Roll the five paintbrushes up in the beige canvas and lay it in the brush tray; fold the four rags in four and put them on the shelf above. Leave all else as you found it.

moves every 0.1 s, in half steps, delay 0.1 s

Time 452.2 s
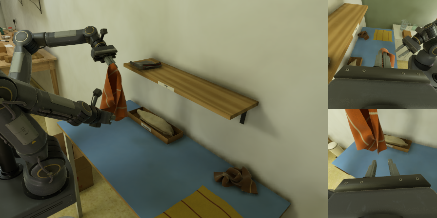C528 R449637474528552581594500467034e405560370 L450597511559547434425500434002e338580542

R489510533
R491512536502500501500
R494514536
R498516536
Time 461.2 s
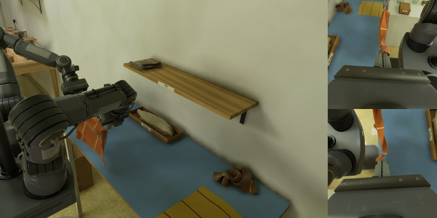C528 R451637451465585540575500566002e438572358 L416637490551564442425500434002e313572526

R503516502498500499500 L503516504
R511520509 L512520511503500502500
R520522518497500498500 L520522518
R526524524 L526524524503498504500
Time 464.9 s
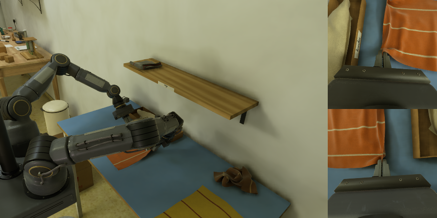C528 R498693493466590528574507566002e489612409 L465692535550577461426514434002e366610556

R500502500505500496500e503508490 L506496510529498473500
R501500498505500496500 L504496509529498473500
R501500498505502498500 L502496508528498474500
R501500498505500498500 L501496507528498474500
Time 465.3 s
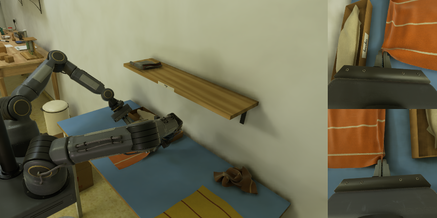C528 R499694493469589532575503566002e489613407 L467692537565573477433541439002e364605556

R501500498505500498500 L501496507528498474500
R501498498505500496500 L499496506528498474500
R501498498505500496500 L498498503528498474500
R499498497505500498510 L498498503527498476510
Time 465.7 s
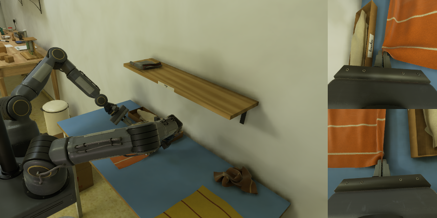C528 R499694493470589535575499566002e490613405 L467691538578562492443564449002e365601553

R499498497503500499506 L498496503519498483506
R499496497501500498510 L496496503507498495510
L496496500
R498494499500500500506 L497496498500500500506
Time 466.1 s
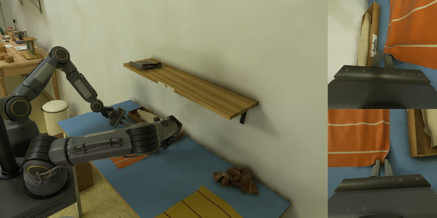C528 R500694493471588537575497566012e489613403 L467691539585553500452577458012e369599551

R501494498 L495498497
R502492497 L493496501500500500514
R503486490 L482490511
R508478482500500500504 L469486522
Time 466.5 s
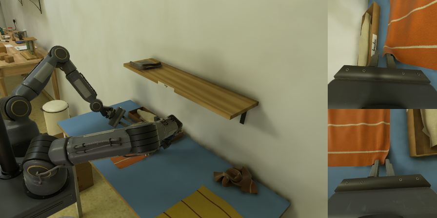C528 R500693492471588537575497566018e489612403 L466691539585553500452577458020e369598550

R514470476 L454482536
R518466471 L448478544500500500504
R516468472 L452480537
R509472475500500500506 L460482526499500502504
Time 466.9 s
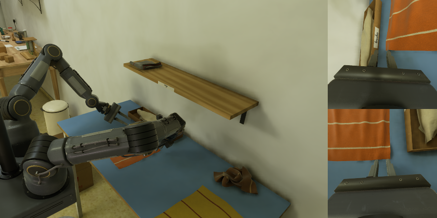C528 R503688488471588537575497566022e488609399 L458687546584554500452577458024e357597553

R500482484497500496500 L473486508495498513500
R492490489492500493505 L482490495492494527505
R488494489489500491500 L485492485490492534500
R485494485489500491504 L485492482491492536504
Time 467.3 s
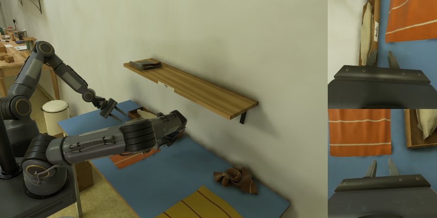C528 R504684484473590535575497566033e486605397 L452685549579562500445570454033e350593552

R479494484488500493500 L481494480491494536500
R476494482488500493504 L480492479491494536504
R475494479489500491500 L476494477491492536500
R473494475489500491505 L478494474491492536505
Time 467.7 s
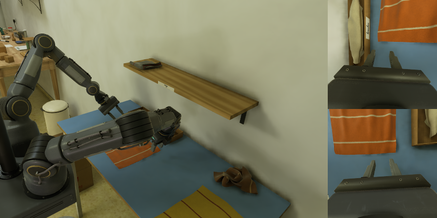C528 R501683481478593528575498566041e484599398 L449684546562578499433553448041e356582543

R469496473489500491500 L477496471489492535500
R467496472489500491504 L475496470489492535504
R464496471489500491500 L473498466491492536500
R462496470490500494504 L474498465491494536504
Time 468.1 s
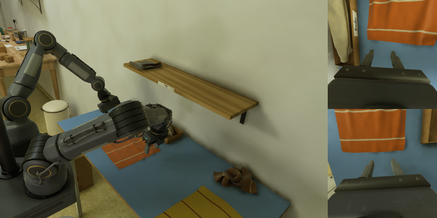C528 R494682475485597519575499566050e479591397 L443683539537593495425527439050e362577537

R459498468490500494500e481474494 L472498459491494536500
R462500470491500492500e482478495 L473498462490494534500
R475498479494500494500 L482498474494496522500
R491498492497500498500 L493500492498498508500
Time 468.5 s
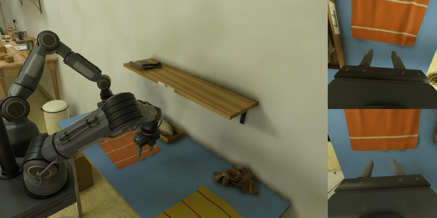C528 R486682469490599512575500566054e475585396 L438682532513599490424503435054e368577533

hold
hold
R492530518497502498500 L513530489503502502500
R485562535494504494500 L528562479507504504500
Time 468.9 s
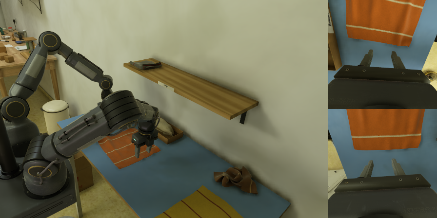C528 R485682468491599511575500566054e474584396 L437682531509599490425500434054e370577533

R485570542494504494500 L532570479508506507500
R486556533494506494500 L526556482508506507500
R488536521492506493500 L515538485507506504500
R492522514493504492494 L508522491507504504494
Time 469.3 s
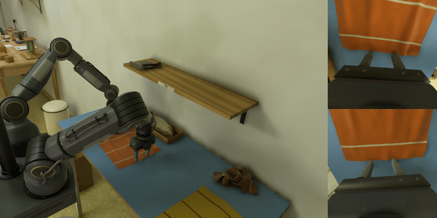C528 R483695476494600506577501564054e479591409 L443695527504600494423499437054e383584532

R496510507497504496500 L502510497503502502500
R496506503503502502490 L501508498498500499490
R498506499504500505490 L498508499496500495490
R498506499504500505490 L498508499496500495490
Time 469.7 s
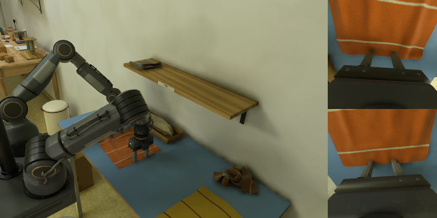C528 R482697478497600504579500562046e479591413 L445697526503600497421500438045e386585530

R499504497505500503500 L498508499495500497500
R499504497505500503490 L498508499493500496490
R499504497504500505490 L498508499494500494500
R499504497504500505500 L498508499496500495500
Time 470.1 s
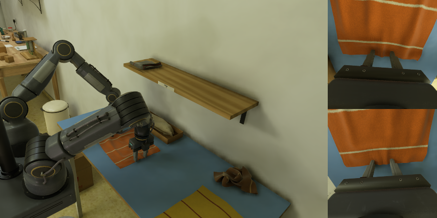C528 R482697478495600507579500562044e480592411 L445697526505600493421500438044e384586532

R498504499505500503490 L496508500496500495490
R499504497503500502490 L497508501496500495490
R499504497504500505490 L497508501496500495490
R498504499504500505500 L497508501496500495490
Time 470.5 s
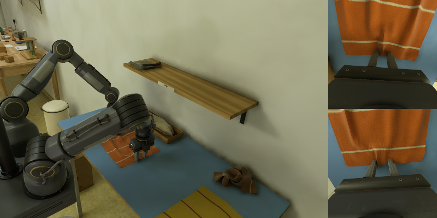C528 R482697478492599510579500561034e480593409 L445697526508599490421500438025e383586534

R499504497505500503490 L497508501496500495490
R497504498505500503490 L497508501496500495500
R497504498504500505490 L497508501496500495500
R497504498503498504490 L497508501496500495492
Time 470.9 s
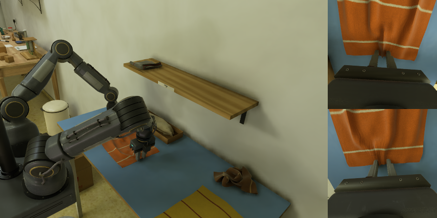C528 R482697478490599513579499561024e481593407 L445697526510599488421500438022e381587536

R497504498501498503490 L497508501497500498492
R497504496502500501493 L497508501498500499495
R499504497502500501494
hold
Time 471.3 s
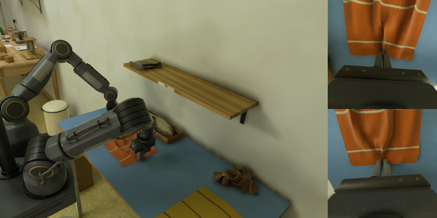C528 R482697478488598515579500562006e481594406 L445697526512598485421500438003e380587537

hold
hold
hold
R494484494 L495488502
R491464492498500499500 L492468502
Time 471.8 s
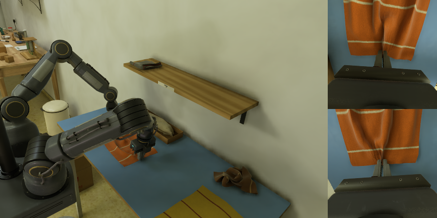C528 R482697478488598515579500562004e482594405 L445697526512598485421500438003e380587537

R490452494 L492454502
R490450497 L492452502502500501500
R491454500 L491454504
R492458502e491486492 L491456504
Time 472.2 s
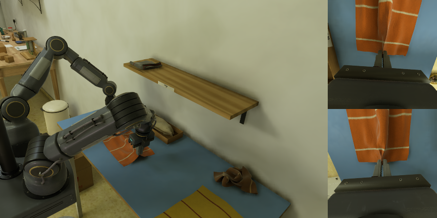C528 R481688477489598515579500562004e478589403 L444688526511598486421500438003e375583536

R493460505498500499500e491488495 L489460503
R494462503 L487462502
R493464505 L487466502502500501500
R492466507500498500500 L486466501502498501500
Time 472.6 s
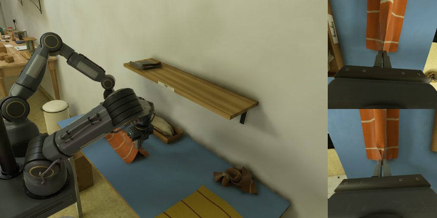C528 R479680478489598514579500562004e475585401 L442681527511598486421500438003e371578534

R493468512498486499500 L480468495502486501500
R495468520497472496500 L471468491502472501500
R499470530497464496500 L460468485501464503500
R502470538497462496500 L451468477501462503500
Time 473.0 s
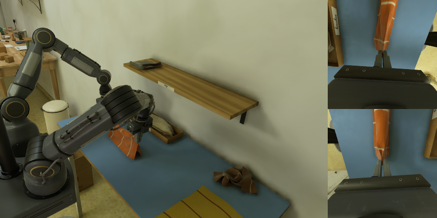C528 R478673480489599512572500569004e474583403 L438674527512599488428500431003e365573530

R502472545497462496500 L445472471501462503500
R503476548497464496500 L444476469501464503500
R501482547498464495500 L449482469501464503500
R496488544498464495500 L455488470501464503500
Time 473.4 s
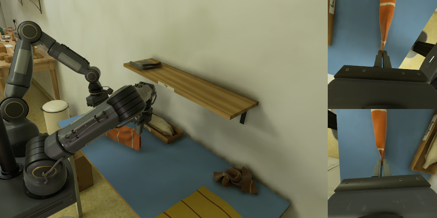C528 R480667491489599506547500588004e476587411 L426668520513599493453500412003e355565522

R490494542498464495500 L462494470502464501500
R485498542499464493500 L470498472500464500500
R479498546502464492500 L474500469500464500500
R475498548502464492495e500520546 L476500468500462500500
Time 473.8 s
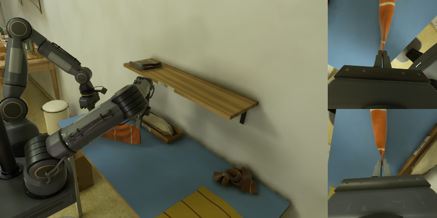C528 R477666500492600503522499598004e477590421 L418667514514599497478500402003e349560516

R474500550502464492500 L479498468501464498500
R470500554501464494500 L480498466499464497500
R467500555501464494500 L482500462499464497500
R468500553502464492500 L484500463500464500500
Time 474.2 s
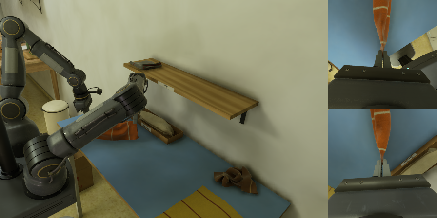C528 R472666512496600502495498600003e476594432 L414667507516599501505500400003e346558511

R469500551504464493500 L488500464500464500500
R469500551504462493500 L491500463500462500500
R472500546501464494500 L493502464499462497500
R474500543501464494500 L497502464499464497500
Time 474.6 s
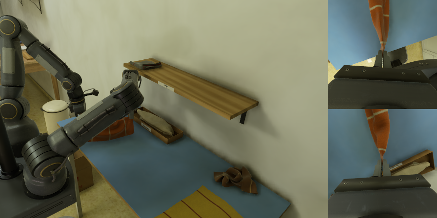C528 R465667523501600503468497595003e473597442 L412667500515599506532501405003e346557507

R476500535502464492500 L499502465500464500500
R479500529502462492500 L504500468500462500500
R487500520502464492500e496512516 L509500471501462498500
R491502511503466495500 L510502474501466498500
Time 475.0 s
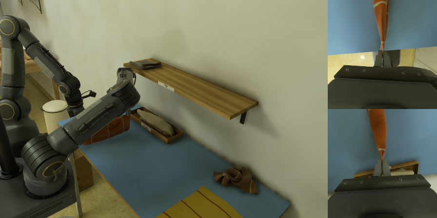C528 R461667530505600504444499583003e469599450 L413667493514599510556500417003e349556504

R502506497506478501500 L516506472505478503500
R511510485510492506500 L520512472509492508500
R523516472513500510500 L527518469510500510500
R529522464512500511500 L528524467510500510500
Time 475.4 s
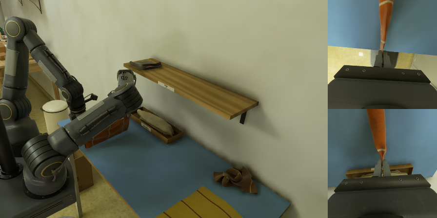C528 R462669529503599510434494575003e471601448 L416669488509598516566506425003e358556499

R532528459512500511500 L528528463513500510500
R532528459512500511500 L529528461513500510500
R532530459515500513500 L530530462514500512500
R533530461518500517500 L532532463517500514500
